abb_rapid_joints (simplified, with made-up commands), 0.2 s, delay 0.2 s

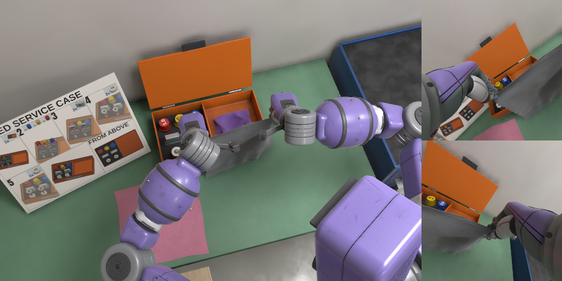R joints 102 32 -75 113 48 -105 87, 512 -86 244, 6 -2 -100, 95 -30 7, 0, tips 14 42 126, 25 50 126, 7 52 126, -10 43 56. L joints 92 43 -61 110 52 -85 50, 542 128 244, 7 -1 -100, -99 14 -7, 0, tips 15 -40 125, 22 -49 125, 4 -47 125, -12 -47 121. Torso joints 494. Base. Camera 69 255 1300, 39 -13 -91, -38 -93 -3
T_ROB_R: MoveAbsJ [101.9,32.5,-74.8,112.8,48.4,-104.6,87.0], v10, fine, tool0;
T_ROB_R: g_MoveTo 0.0;
T_ROB_R: Set_thumb [14.1,41.9,125.7];
T_ROB_R: Set_index [25.0,49.7,125.6];
T_ROB_R: Set_middle [6.9,52.1,125.7];
T_ROB_R: Set_ring [-10.3,42.9,55.6];
T_ROB_L: MoveAbsJ [91.6,43.2,-61.1,109.9,52.5,-84.9,50.2], v10, fine, tool0;
T_ROB_L: g_MoveTo 0.0;
T_ROB_L: Set_thumb [14.9,-40.4,124.6];
T_ROB_L: Set_index [22.0,-49.3,125.3];
T_ROB_L: Set_middle [4.2,-47.0,125.0];
T_ROB_L: Set_ring [-12.5,-46.7,121.5];
Set_torso [493.8];
Set_base [0.0,0.0,0.0];

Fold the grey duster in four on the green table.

T_ROB_R: MoveAbsJ [100.5,32.9,-75.1,115.1,48.2,-105.4,88.7], v50, fine, tool0;
T_ROB_R: Set_thumb [16.8,63.6,118.0];
T_ROB_R: Set_index [21.4,40.6,122.1];
T_ROB_R: Set_middle [5.9,43.5,121.7];
T_ROB_R: Set_ring [-10.3,42.7,55.8];
T_ROB_L: MoveAbsJ [89.9,44.5,-61.3,112.6,52.0,-85.0,51.5], v60, fine, tool0;
T_ROB_L: g_MoveTo 0.5;
T_ROB_L: Set_thumb [16.9,-58.2,117.7];
T_ROB_L: Set_index [19.8,-37.4,120.7];
T_ROB_L: Set_middle [4.9,-42.2,123.1];
Set_base [0.1,-0.2,0.0];
